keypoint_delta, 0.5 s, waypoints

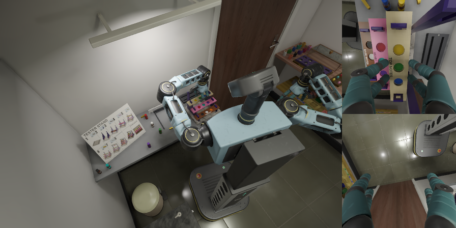R 658 846 677, -1 100 0, -96 0 -28, 112, tips 19 -66 131, 19 66 131, -19 66 131, -19 -66 131. L 138 931 816, 0 100 0, -50 0 87, 39, tips 19 27 131, 19 -28 131, -19 -28 131, -19 27 131. Base. Camera 1061, -6 81 59, 100 8 0

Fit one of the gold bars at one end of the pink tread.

R500500500t500500500i500500500m500500500r500500500 L499500499497500511507500493t500505500i500496500m500496500r500505500 B500500500
